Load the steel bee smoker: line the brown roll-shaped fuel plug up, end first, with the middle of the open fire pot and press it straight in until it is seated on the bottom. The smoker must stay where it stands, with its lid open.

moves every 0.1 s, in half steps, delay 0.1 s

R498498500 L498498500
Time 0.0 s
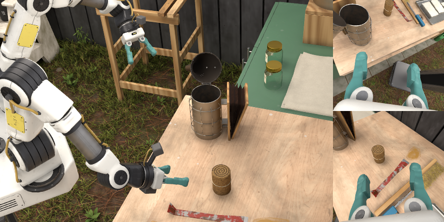C542 R482760474574553542560476424072e402667466 L454745593536565434414497450072e381674582

R505500507494492501500
R515504517484482505500
R522508528475474508500
R525508530471470509500
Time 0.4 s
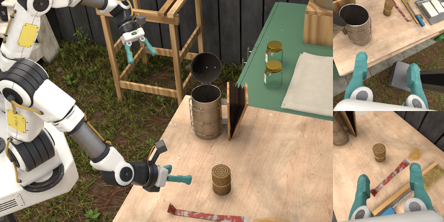C542 R484761476569558543566473430072e403667466 L454745592536565434414497450072e381674582

R526508528473470508500
R524508528473470508500
R524508528473470508500
R524508528471470509500
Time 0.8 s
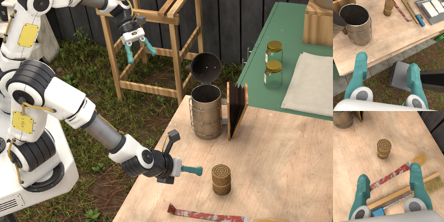C542 R490763482556570544581466452072e407668466 L454745593536565434414497450072e381674582

R524508526471470509500
R524510526473470508500
R524510526473470508500
R524512526473470508500
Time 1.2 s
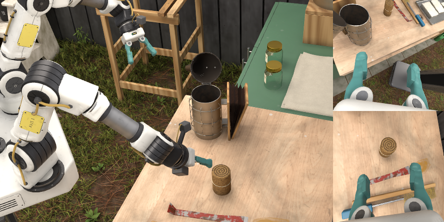C542 R495765488542581540591464477072e413670468 L454745593536565434414497450072e381674582

R524512526473470510500
R522512526471470509500
R522512524471470507500
R522514524473470508500
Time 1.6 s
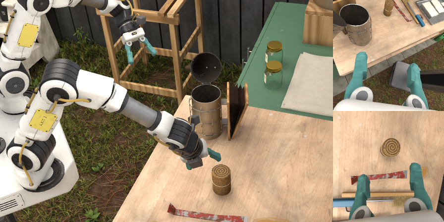C542 R501768493529591531595469504072e421674474 L454745593536565434414497450072e381674582

R522516524473470508500
R522518524473470508500
R522520522473470508500
R522520522473470508500
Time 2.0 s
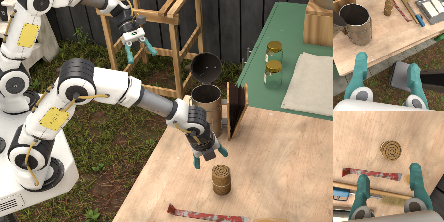C542 R506772497518597519593477529072e429679480 L454745593536565434414497450072e381674582

R520522520471470507500
R518524520471470507500
R517528518473470508500
R517530516473470508500
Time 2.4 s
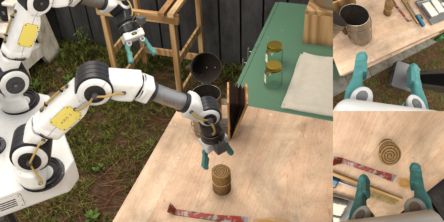C542 R510777502509600502585491551072e436686487 L454745593536565434414497450072e381674582

R511524509479478506500
R504510504490490501500
hold
hold
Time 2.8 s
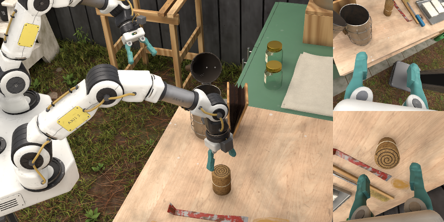C542 R513781503506599492578500562072e440693493 L454745593536565434414497450072e381674582

R496498498500500500500
R498506500
R498532500502500502500
R498554500504500502500
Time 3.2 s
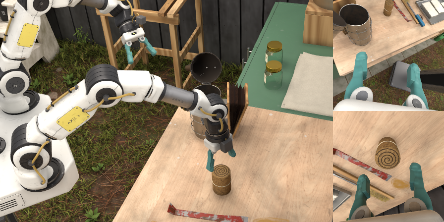C542 R512782503506599492578500562072e440693493 L454745593536565434414497450072e381674582

R498556498504500502500
R498542498
R496526500
R496514500
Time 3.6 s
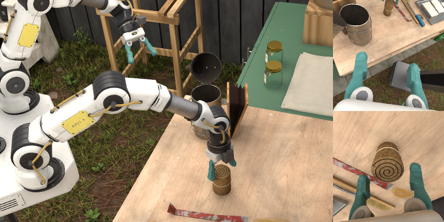C542 R513792503505600493578501562072e444699493 L454745593536565434414497450072e381674582

R496506500
hold
hold
hold
hold
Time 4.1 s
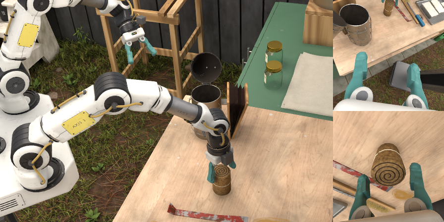C542 R512794503505600494578500562072e444700493 L454745593536565434414497450072e381674582

hold
R496496500
hold
R496496500
hold
hold
R498498500500500500466
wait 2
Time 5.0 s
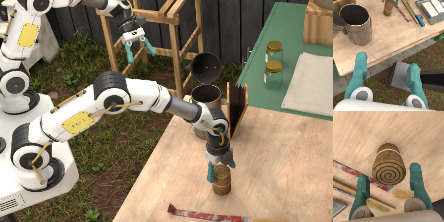C542 R512794503505600494578500562072e444699493 L454745593536565434414497450072e381674582

hold
hold
hold
hold
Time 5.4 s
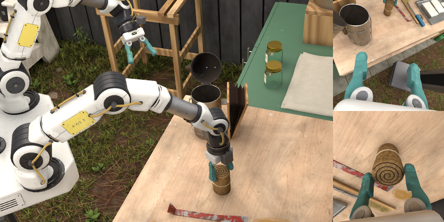C542 R512793503505600493578500562052e444699493 L454745593536565434414497450072e381674582

R486474503
R469436509500498500500
R462410517500488498492
R464404523500474500500
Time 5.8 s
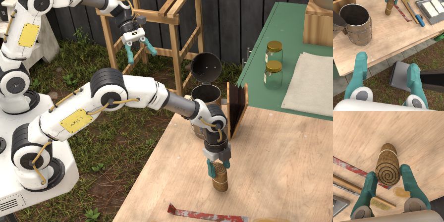C542 R510788504505600493578500563041e441695493 L454745593536565434414497450072e381674582

R476418524500468500500
R486438523500470502504
R492454519500476500500e477484528
R497472512500486500507e481492536
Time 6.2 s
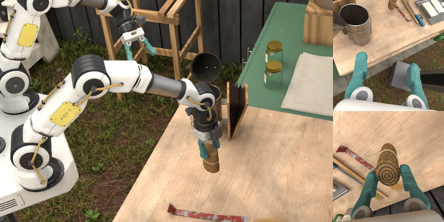C542 R505772509506600494565500576039e434685492 L454745593536565434414497450072e381674582

R497484506500496498509e490498525
hold
R498498498500500500507
hold
